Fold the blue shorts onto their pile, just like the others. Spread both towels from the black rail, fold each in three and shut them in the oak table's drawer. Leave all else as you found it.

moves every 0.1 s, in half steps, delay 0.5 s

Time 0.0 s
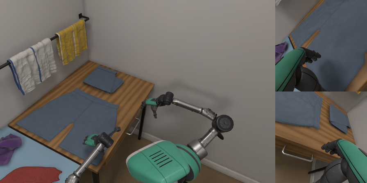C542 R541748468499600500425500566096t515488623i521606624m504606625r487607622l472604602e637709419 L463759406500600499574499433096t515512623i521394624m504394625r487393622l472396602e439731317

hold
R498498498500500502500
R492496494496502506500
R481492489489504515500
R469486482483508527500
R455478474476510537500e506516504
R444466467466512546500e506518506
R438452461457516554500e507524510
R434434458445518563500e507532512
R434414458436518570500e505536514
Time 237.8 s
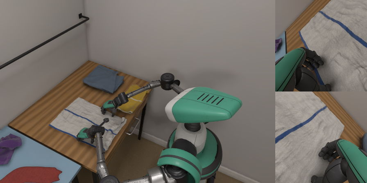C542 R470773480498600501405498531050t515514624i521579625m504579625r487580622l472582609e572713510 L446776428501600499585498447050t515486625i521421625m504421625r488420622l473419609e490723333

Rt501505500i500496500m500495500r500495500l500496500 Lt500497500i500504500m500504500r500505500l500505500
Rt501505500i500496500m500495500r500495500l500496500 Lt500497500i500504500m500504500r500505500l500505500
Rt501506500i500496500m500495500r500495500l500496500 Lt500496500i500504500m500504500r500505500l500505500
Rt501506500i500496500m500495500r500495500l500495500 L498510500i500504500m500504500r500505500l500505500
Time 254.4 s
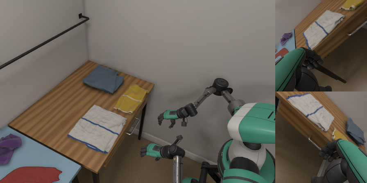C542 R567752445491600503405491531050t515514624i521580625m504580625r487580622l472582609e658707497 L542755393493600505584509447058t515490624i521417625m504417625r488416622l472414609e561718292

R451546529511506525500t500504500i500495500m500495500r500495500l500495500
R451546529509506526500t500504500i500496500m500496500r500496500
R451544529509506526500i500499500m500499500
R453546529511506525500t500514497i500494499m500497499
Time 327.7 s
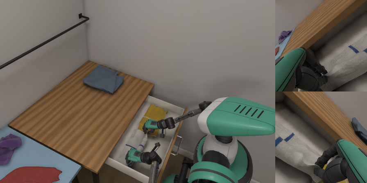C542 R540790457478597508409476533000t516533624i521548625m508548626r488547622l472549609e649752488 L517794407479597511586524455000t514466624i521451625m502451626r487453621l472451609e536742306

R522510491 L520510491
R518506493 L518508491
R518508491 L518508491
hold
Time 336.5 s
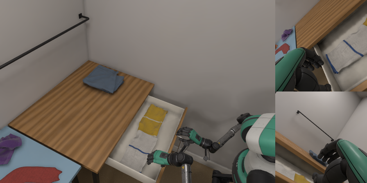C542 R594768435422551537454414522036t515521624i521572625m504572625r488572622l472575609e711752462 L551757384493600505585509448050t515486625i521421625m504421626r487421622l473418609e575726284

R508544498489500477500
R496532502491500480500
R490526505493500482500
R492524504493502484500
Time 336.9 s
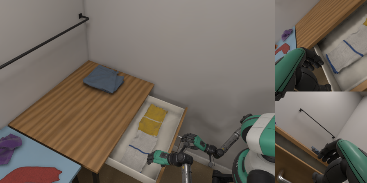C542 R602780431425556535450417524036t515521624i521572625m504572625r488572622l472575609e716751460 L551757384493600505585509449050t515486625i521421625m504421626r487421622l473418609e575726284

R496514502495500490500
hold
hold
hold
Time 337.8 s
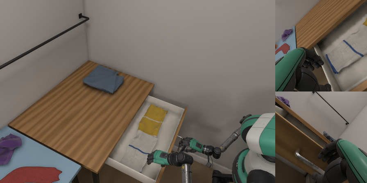C542 R602792431439574529433433531036t515521624i521572625m504572625r488572622l472575609e716752459 L551757384493600505585509449050t515486625i521421625m504421626r487421622l473418609e575726285

R486518507
R488516507e488506501
R492510504
hold
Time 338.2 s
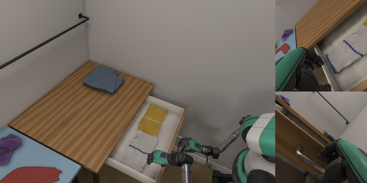C542 R600795432440574529433433532036t515521624i521572625m504572625r488572622l472575609e715753459 L551757384493600505585509449050t515486625i521421625m504421626r487421622l473418609e575726285

hold
hold
hold
hold
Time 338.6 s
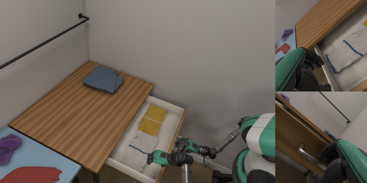C542 R597798434440574529433433532036t515521624i521572625m504572625r488572622l472575609e713755458 L551757384493600505585509449050t515486625i521421625m504421626r487421622l473418609e575726285

hold
R502498500
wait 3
Rt500504500i500495500m500495500r500494500l500496500
hold
Ri500495500m500495500r500494500l500495500
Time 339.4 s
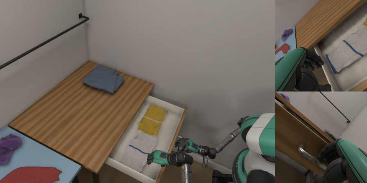C542 R597798434440575529433433532036t515521624i521572625m504572625r488572622l472575609e713755458 L551757384493600505585509449050t515486625i521421625m504421626r487421622l473418609e575726285

Rt500503500i500495500m500495500r500494500l500495500
Rt500503500i500495500m500495500r500494500l500495500
Ri500495500m500495500r500494500l500494500
Rt500503500i500495500m500495500r500494500l500494500
Rt500503500i500495500m500495500r500494500l500494500
Rt500504501i500495500m500495500r500499499l500494500
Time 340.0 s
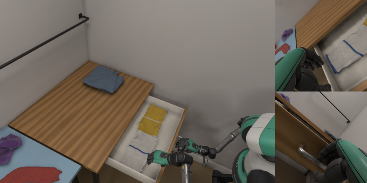C542 R597798434440575529433433532027t515525624i521567625m504567625r488566622l472570610e713755458 L551757384493600505585509449050t515486625i521421625m504421626r487421622l473418609e575726285

Rt500504500i500494500m500495500l500494500
Rt500505500i500494500m500499500l500494500
Rt500506500i500499499m500500499
Ri500500499
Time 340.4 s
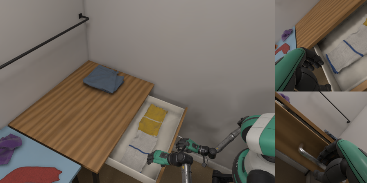C542 R597798434440575529433433532018t515528624i521561626m504560625r487560622l472563610e713755458 L551757384493600505585509449050t515486625i521421625m504421626r487421622l473418609e575726285

Rt499505500
Rt499505500
Rt500501500i500498500
Rt502513495i499491497m500496498r500498499l501498499
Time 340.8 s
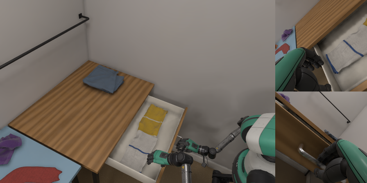C542 R597798434440574529433433532009t515533624i521556627m504557626r487559622l472555610e713755458 L551757384493600505585509449050t515486625i521421625m504421626r487421622l473418609e575726285

Rt503525488i499484493m500492496r500496499
Rt504533482i498481491m501490495r501495498l501497499
Rr501495498
Rt504531484l501496499
Ri503482492
Rt504530484l501495498
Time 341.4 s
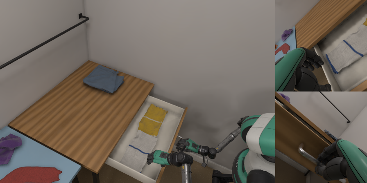C542 R597798434440575529433433532003t515539625i521556626m504557625r487559622l472554610e713755458 L551757384493600505585509449050t515486625i521421625m504421626r487421622l473418609e575726285

hold
Ri494485493m500493497
hold
hold
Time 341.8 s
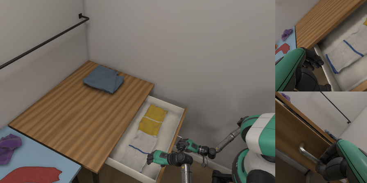C542 R597799434440575530432434531000t515541623i516555625m505555624r488558621l472555610e713755458 L551757384493600505585509449050t515486625i521421625m504421626r487421622l473418609e575726284

Rt504529485i497483492
hold
hold
hold
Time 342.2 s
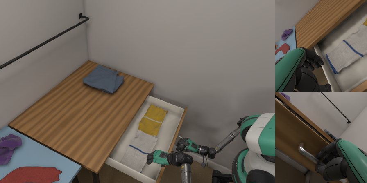C542 R597799434441575530432434531000t516541623i526553625m505554624r488558621l473555609e712755458 L551757384493600504585508449050t515486625i521421625m504421626r487421622l473418609e575726285

hold
hold
hold
R502494498t504530484r500497499l501497499
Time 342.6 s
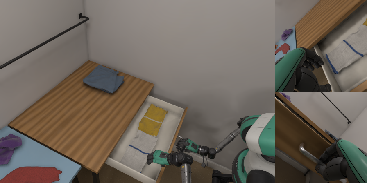C542 R597799434441575530432434531000t515541623i517554624m505554624r488558621l472555609e712756458 L551757384493600504585508449050t515486625i521421625m504421626r487421622l473418609e575726284

R496494500
R490494505
R486494507
R479494511498500502500
R465492518
R455490522t505531484r500499500
R449486525
R449486527r500499500
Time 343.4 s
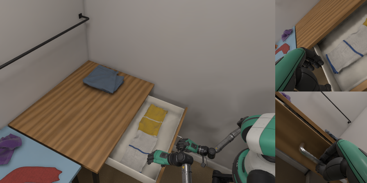C542 R596799434441575530432434531000t515541623i517552624m505552623r488556621l472555609e712756458 L551757384493600505585509448050t515486625i521421625m504421626r487421622l473418609e575726285

R449486527r500499500
R449486527r500499500
R449486527r500499500
R451486525r500499500
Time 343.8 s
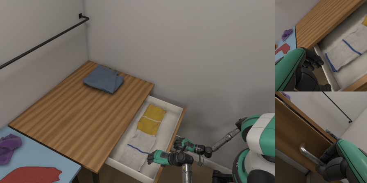C542 R591800437440575529432434531000t515541623i517550623m505550622r488555620l472553609e710758457 L551757384493600505585509448050t515486625i521421625m504421626r487421622l473418609e575726285

R451488525502502500500r500499500
R449488527r500499500
R449488527r500499500
R451488527r500499500
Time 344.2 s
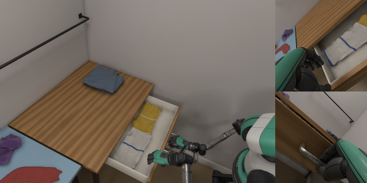C542 R582800441440575528432434531000t515541623i517550623m505550622r488553620l472553609e704760457 L551757384493600505585509449050t515486625i521421625m504421626r487421622l473418609e575726285

R451488527r500499500
R449488527r500499500
R449488527r500499500
R451488527r500499500
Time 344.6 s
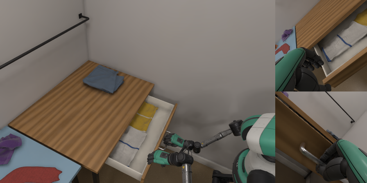C542 R574800445441575529432434531000t515541623i517550623m505550622r488552620l472553609e698762456 L551757384493600505585509449050t515486625i521421625m504421626r487421622l473418609e575726285

R451488529r500499500
R451488529r500499500
R451488529500502502500r500499500
R451488529r500499500
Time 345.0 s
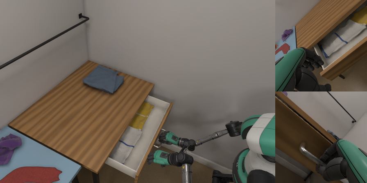C542 R565800449441575529432434531000t515541623i517550623m505550622r488551620l472553609e692764455 L551757384493600505585509449050t515486625i521421625m504421626r487421622l473418609e575726285

R451488529r500499500
R451488529r500499500
R451488529r500498500
R453488529
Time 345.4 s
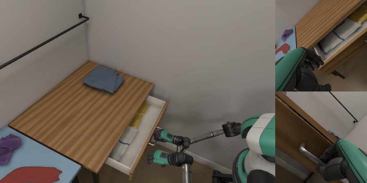C542 R557800453440575529432434531000t515541623i517550623m505550622r488550620l472553609e686765454 L551757384493600505585509449050t515486625i521421625m504421626r487421622l473418609e575726285

R453486529
R452486531r500498499
R452486531r500499500
R454486531
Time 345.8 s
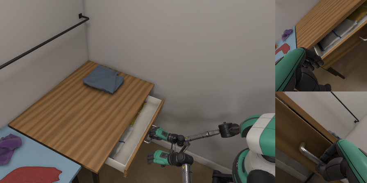C542 R548800457440575529432434531000t515541623i517550623m505550622r488549620l472553609e678765452 L551757384493600505585509449050t515486625i521421625m504421626r487421622l473418609e575726285

R453486529r500501501
R454486531r500502501
R452486531
R461484526m500498499
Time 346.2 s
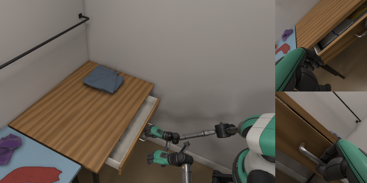C542 R540800461440575529432434531000t515541623i517550623m505549622r488546620l473553609e671765450 L551757384493600505585509449050t515486625i521421625m504421626r487421622l473418609e575726285

R477482515
R488482509500502502500r500499499
R502498500500500500500
Rm500498499
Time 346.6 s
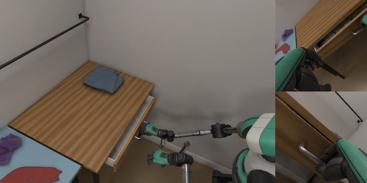C542 R531800465440575529432434531000t516541623i517550623m505549622r488548621l473553609e662763448 L551757384493600505585509449050t515486625i521421625m504421626r487421622l473418609e575726285

Rr500499500
hold
hold
Rt504526485i503486494r500501500
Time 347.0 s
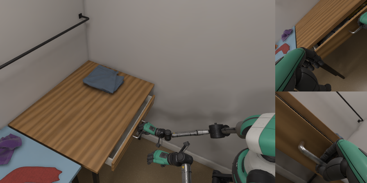C542 R529801466440575529432433531000t515541623i517550623m505549622r488547620l473552608e658762446 L551757384493600504585509448050t515486625i521421625m504421626r487421622l473418609e575726285

R494492502t504528484i503485493
R490492505
R486490507t504526486r500499500
R484488509i494492496
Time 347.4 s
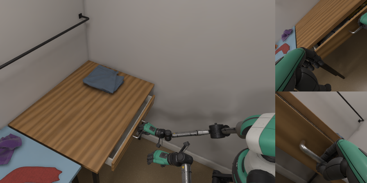C542 R529801466440575529432434531000t515543623i517552624m504550622r488546620l473552608e658763446 L551757384493600505585509449050t515486625i521421625m504421626r487421622l473418609e575726285

R484486507
R482486509i496491496r500501500
R481484511i499488494
R481484511
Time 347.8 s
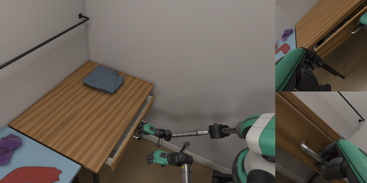C542 R528802466441575529431434531000t515548620i525546622m504551623r488547620l473552608e658762446 L551757384493600504585509449050t515486625i521421625m504421626r487421622l473418609e575726285

R481484511r500499500
R481484511i495494497
R481484511
R481484511i496492496r500501500
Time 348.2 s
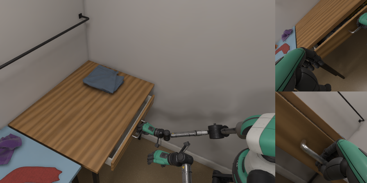C542 R527802467440575529432434531000t513548620i522549623m504550622r488547620l473552608e656762445 L551757384493600505585509449050t515486625i521421625m504421626r487421622l473418609e575726284

R481484511i498489494
R481484511
R481484511t505523488i496491495r500499500
R481484511i495494497
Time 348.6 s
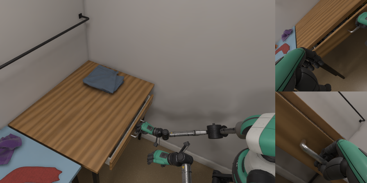C542 R524802468440575529432434531000t514548620i523547623m504550622r488546620l473552608e653761444 L551757384493600504585509449050t515486625i521421625m504421626r487421622l473418609e575726285

R481484511i497492496
R483482513i499490495r500501500
R485482511
R485482511i498491495
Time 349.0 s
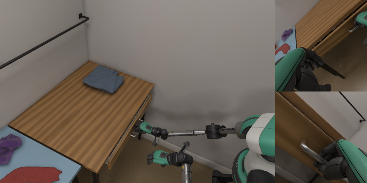C542 R522802469440575529432434531000t515549620i524545622m504550622r488547620l473552608e650760443 L551757384493600504585509449050t515486625i521421625m504421626r487421622l473418609e575726285

R485482511r501499500
R485482511
R485482511
R485482511
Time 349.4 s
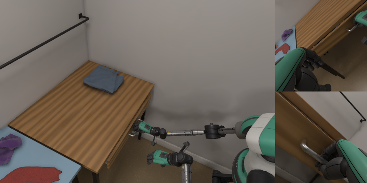C542 R520802470441575529432434531000t513549620i522546622m504550623r488547620l473552608e648759442 L551757384493600504585509449050t515486625i521421625m504421626r487421622l473418609e575726284

R485482511
R485482511
R485482513500502500500
R483482513
